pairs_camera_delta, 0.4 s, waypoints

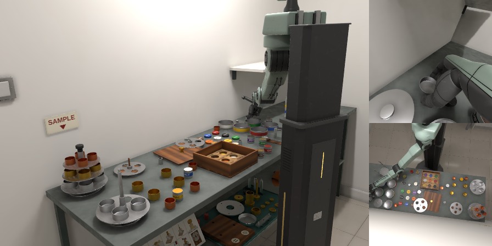R 486 -42 2279, -23 81 53, 51 -36 78, 41, tips 19 16 149, 19 100 150, 8 52 89, -14 48 79. Camera 657, -4 -96 -28

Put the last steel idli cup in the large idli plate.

position x=+0 y=+2 z=+0 grip=-9 thumb thumb_x=+0 thumb_y=+6 thumb_z=+0 index index_x=+0 index_y=-6 index_z=+0 middle middle_x=+0 middle_y=+0 middle_z=+0 ring ring_x=+0 ring_y=+0 ring_z=+0
